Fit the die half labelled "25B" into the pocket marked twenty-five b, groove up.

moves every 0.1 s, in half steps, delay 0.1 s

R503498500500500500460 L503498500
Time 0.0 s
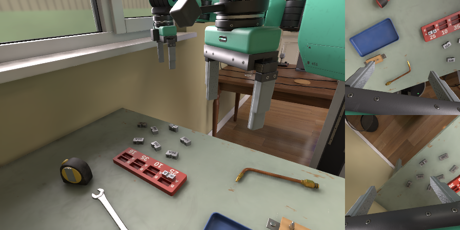C528 R495542428501600500536500407110e536498511 L524538324500600500465500594110e607494283

R503504497500510500460
R503512492499524499460
R502518487497534500467
R504518486497536500500
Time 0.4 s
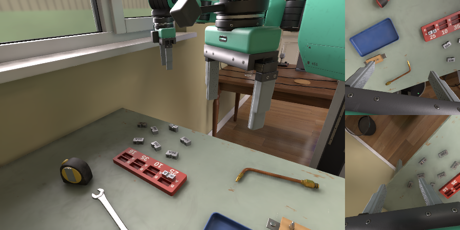C528 R495544427501600499521499402051e536499511 L524538324500600500465500594110e607494283

R504518486497536497500
R502520487497536497500
R502520487497536500500
R504518486497536500500
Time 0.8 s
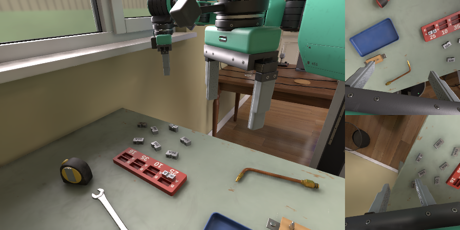C528 R495549424502600497493497400051e535502509 L524538324500600500465500594110e607494283

R505518488496536498500
R504518489496536498500
R502518487499536499500
R502518487499536499500
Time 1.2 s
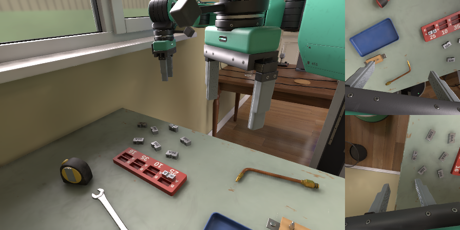C528 R495554421502600495466496406051e535504508 L524538324500600500465500594110e607494283

R502520487497536500500e495508488
R502520487496536498500e496502490
R504518486496536498500e496506490 Le497508503
R502518487499536499500
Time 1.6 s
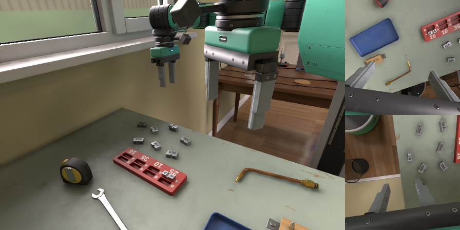C528 R495558418502600492441495419051e535505507 L524538324500600500465500594110e607494283

R502518487499536499500
R502520487497536500500
R502518487497536500500
R504518489496536498500
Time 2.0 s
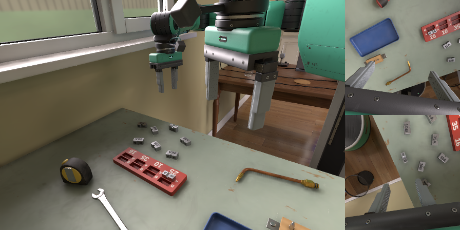C528 R495563415500600491421494439051e534507506 L524538324500600500465500594110e607494283

R504520489496536498500
R502520487499536499500
R502518487499536499500
R502518487496536498500
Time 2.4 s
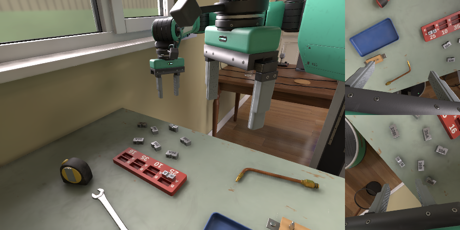C528 R495567413499599489409495460051e534509505 L524538324500600500465500594110e607494283

R504520489496536498500
R502520490497536500500
R501520489499536499500
R501520489499536499500
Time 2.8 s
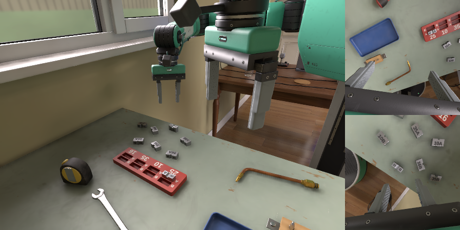C528 R495572411497599488401495487051e533512504 L524538324500600500465500594110e607494283

R502520490497536500500
R502518490496536498500
R502518490496536498500e497506487
R501520492497536500500
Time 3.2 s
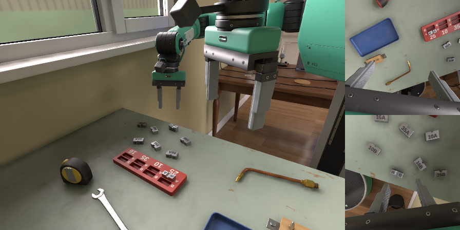C528 R495577408495599487402497518051e533514502 L524538324500600500465500594110e607494283

R503520492499534499500
R503522492499534499500
R500522494497536500500
R502520496496536498500
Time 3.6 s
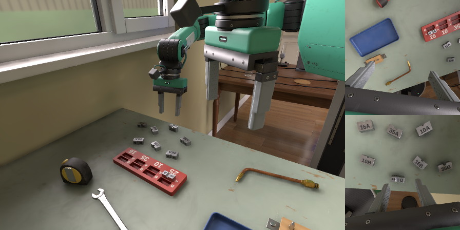C528 R495582406492599487410498544051e533517500 L524538324500600500465500594110e607494283

R502522496499532499500
R500524494499528499500
R502516496497518500500
R501506499499508501500
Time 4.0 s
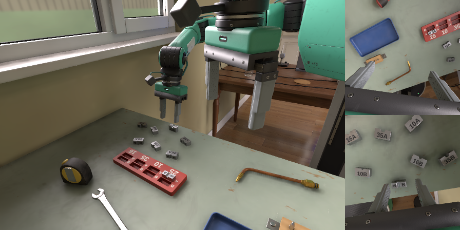C528 R495587405491599487421500561051e533519499 L524538324500600500465500594110e607494283

R503500500
hold
hold
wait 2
R503496500
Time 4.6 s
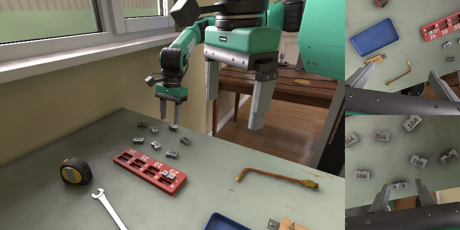C528 R495587405490599488421500562051e533519499 L524538324500600500465500594110e607494283

hold
R503496500
hold
hold
R513508499
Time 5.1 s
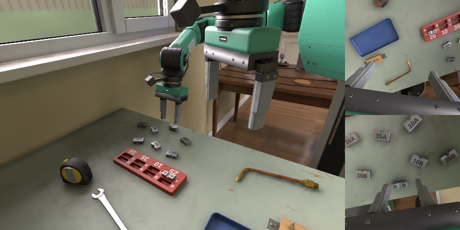C528 R495587405490599488421500562051e533519499 L524538324500600500465500594110e607494283

R521518500
R518524500
R508522501
R504518499
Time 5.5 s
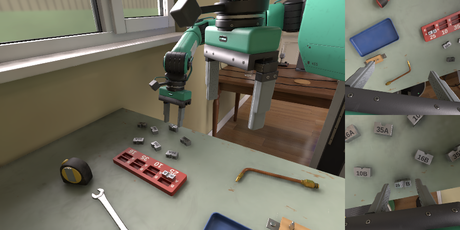C528 R498591405490599488421500562051e533521500 L524538324500600500465500594110e607494283

R501512499
R501506501
R501500501
hold
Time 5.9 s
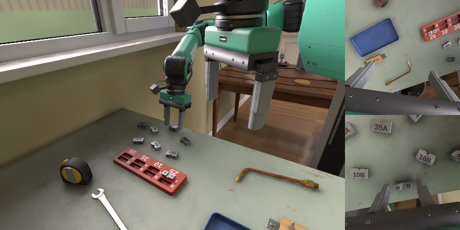C528 R498594405490599488421500562051e533523499 L524538324500600500465500594110e607494283

R503498500500500500460
R503498500500500500460
R503498500500500500460
hold
